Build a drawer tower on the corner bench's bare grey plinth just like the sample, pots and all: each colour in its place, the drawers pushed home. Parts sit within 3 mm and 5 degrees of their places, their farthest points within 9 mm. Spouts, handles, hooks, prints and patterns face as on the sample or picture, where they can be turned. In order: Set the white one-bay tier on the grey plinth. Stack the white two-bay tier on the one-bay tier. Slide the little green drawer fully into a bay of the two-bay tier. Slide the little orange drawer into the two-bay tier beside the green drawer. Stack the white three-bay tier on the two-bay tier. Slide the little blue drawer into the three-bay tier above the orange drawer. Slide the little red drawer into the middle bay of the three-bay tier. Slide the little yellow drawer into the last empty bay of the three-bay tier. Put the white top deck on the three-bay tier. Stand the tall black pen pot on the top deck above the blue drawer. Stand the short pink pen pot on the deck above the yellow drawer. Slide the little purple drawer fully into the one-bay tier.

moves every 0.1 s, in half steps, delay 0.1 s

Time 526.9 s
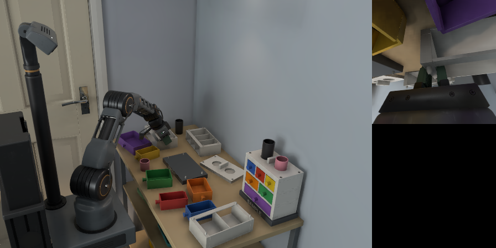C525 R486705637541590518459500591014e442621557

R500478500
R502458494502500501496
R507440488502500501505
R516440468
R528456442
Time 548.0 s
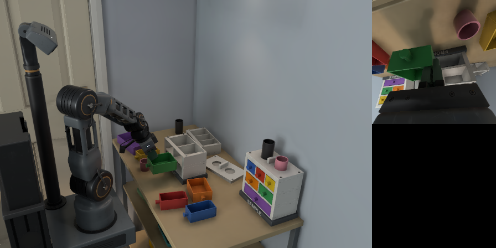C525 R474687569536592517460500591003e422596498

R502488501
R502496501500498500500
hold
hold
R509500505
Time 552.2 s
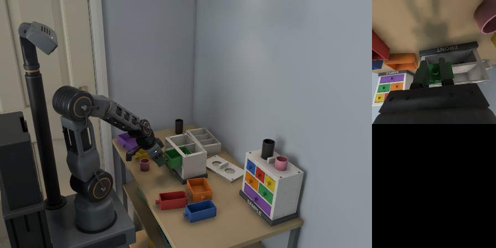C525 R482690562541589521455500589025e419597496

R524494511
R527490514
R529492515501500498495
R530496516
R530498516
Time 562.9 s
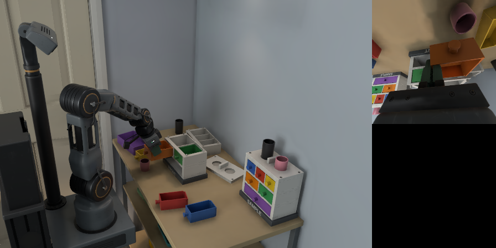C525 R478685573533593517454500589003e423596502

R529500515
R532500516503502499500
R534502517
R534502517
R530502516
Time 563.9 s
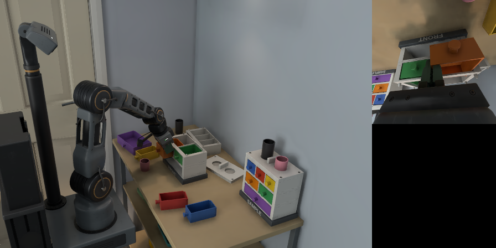C525 R490686580533593517455500589003e430597512

R500500500498500499522
hold
hold
hold
hold
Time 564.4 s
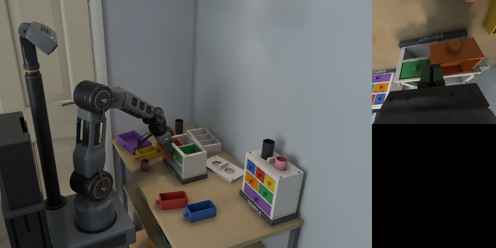C525 R490686580534593517455500589009e430597512

hold
hold
hold
R498492499
R494478498
R493468495
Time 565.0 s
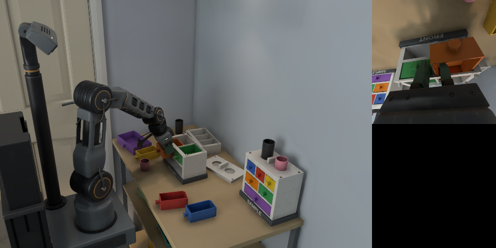C525 R490685580534593517455500589025e430597512

R493464495
R490474498
R480490501503500499500
R466504506504500495500
R446510508505500491500
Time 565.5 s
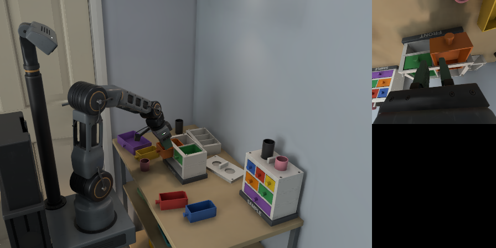C525 R487679579534592517455500589025e427596507

R437512509503500491500
R440514507505500491500
R455524507505500493500
R475540504
R492546504
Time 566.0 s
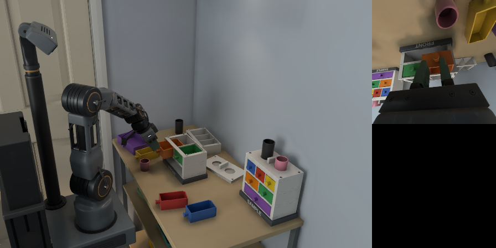C525 R473682581541589521455500589025e424596503

R499540502
R504524501
R515508506
R524496511
R527490514
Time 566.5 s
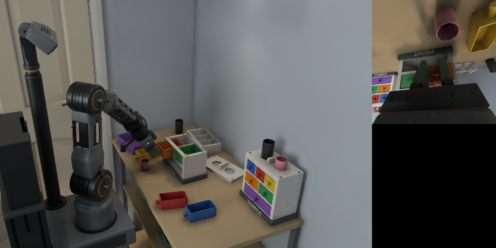C525 R474690582541589521455500589025e426596508

R527490514500500500495
R529494515
R530500516
R532500516
R529502515501500498495
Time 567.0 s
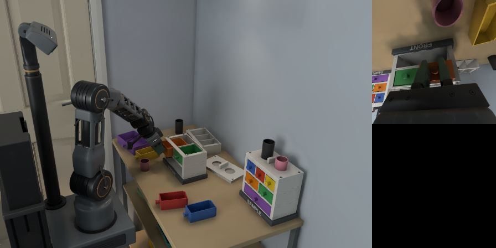C525 R481689586541589521455500589020e429597512

R524500511
R518500509500500500495
R516500508
R511500506500500500504
R506500502
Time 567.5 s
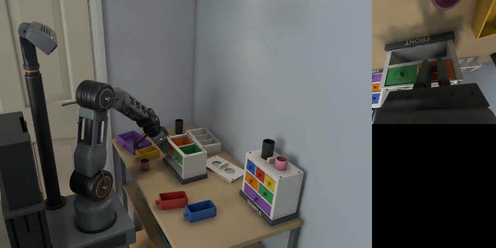C525 R486689589541589521455500589016e431598516

R497498497
R484496492
R471494485
R468492484
R475494486
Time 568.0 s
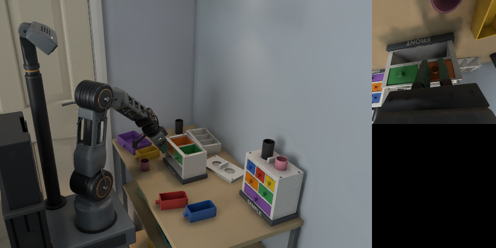C525 R484688587541589521455500589020e430597514

hold
hold
hold
R493492512500500500506
R488482527
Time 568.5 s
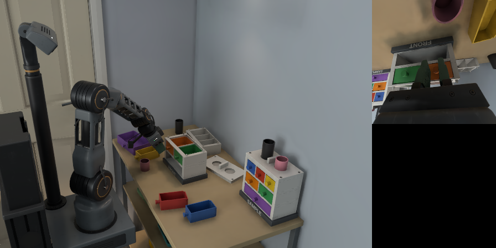C525 R481687586541589521455500589020e428597511

R485468552501502498500
R489458570501504498500
R500454585501504498500
R520458591501504498500
R546466588501504498500
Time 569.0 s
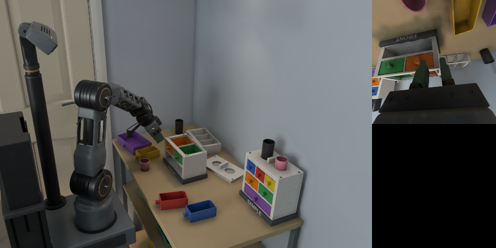C525 R478679600543588520457500590026e430598518

R568474581501504498500
R586484568503504499500
R593494560503504499500
R597504555501504498500
R597514553
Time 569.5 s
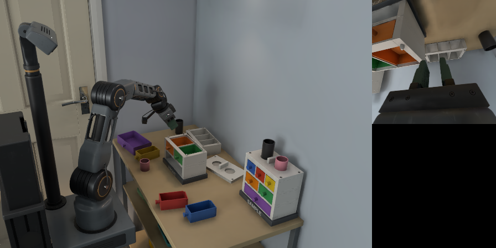C525 R496673620544588519460500592026e439605536

R595530548501502496500
R592542545503504497500
R580556538
R567562531501502498500
R550552521501502496500
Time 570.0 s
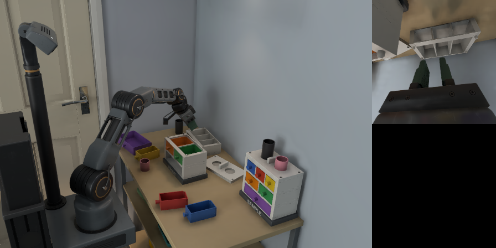C525 R519682632546587518463500593026e453620552

R533536514
R517516506
hold
hold
hold
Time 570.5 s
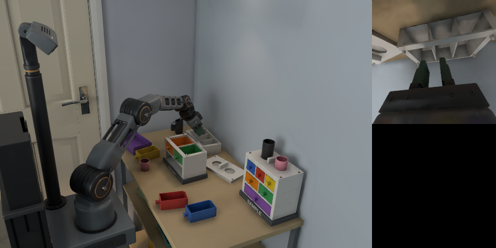C525 R527690636547586518464500593026e458628557

R511512504
R524524509
R537540514
R539546515
R530548511
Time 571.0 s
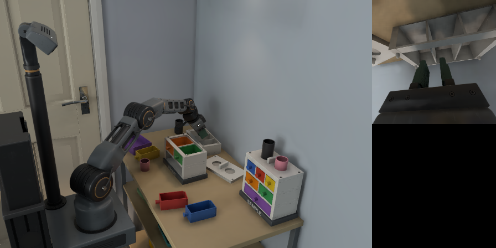C525 R532695637547586518464500593026e461634559

R517544506500500500495
R506536502
R502532501
R500520500
R498508499500500500495
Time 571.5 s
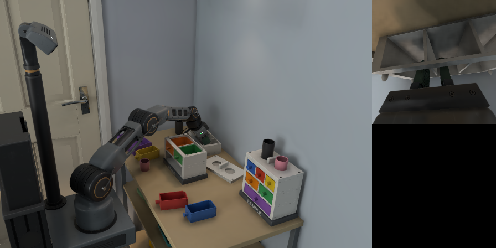C525 R535706639547586518464500593021e464642562

R498500499500500500495
R500498500500500500495
R500500500500500500495
R500500500500500500496
R500500500500500500497
